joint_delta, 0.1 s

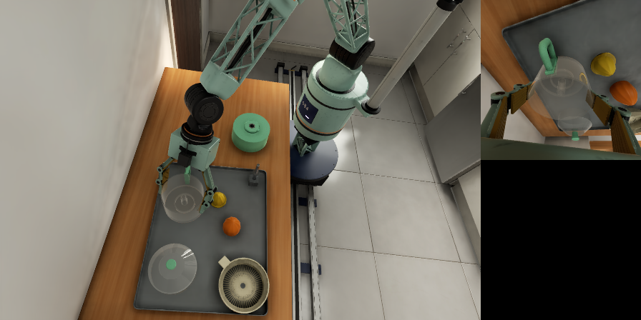R joints -15 39 96 26 23 -46, 931 297 61, 34 27 -90, -62 79 0, 136. Torso joints 25. Base. Camera 1009 666 903, -32 -42 -85, -88 46 10

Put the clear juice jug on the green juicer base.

R500493498490509510493 B500500500
